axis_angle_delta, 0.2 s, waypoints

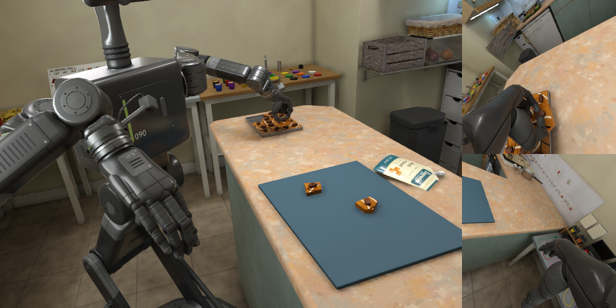R 399 -267 1133, 0 0 -100, 100 0 0, 96, tips 15 -12 123, 21 106 124, 4 106 125, -13 107 122, -28 104 102. L 101 617 967, 1 0 -100, -25 -97 0, 3, tips 19 -33 107, 18 -57 109, 7 -45 63, -10 -43 56, -22 -41 50. Base. Camera 781 -538 1458, -58 69 -42, 79 60 -10

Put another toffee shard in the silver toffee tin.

right position: 0.0 0.0 0.0; rotation: 0.13 0.98 -0.14 0.1
left position: -2.9 2.1 0.0; rotation: -0.03 0.01 1.00 19.0; gripper: 0.1; thumb: 0.0 -0.6 -0.4; index: 0.2 0.9 -0.6; middle: 0.0 0.0 0.0; ring: 0.0 0.1 0.0; little: 0.0 0.0 0.0
base: 0.0 0.0 0.0
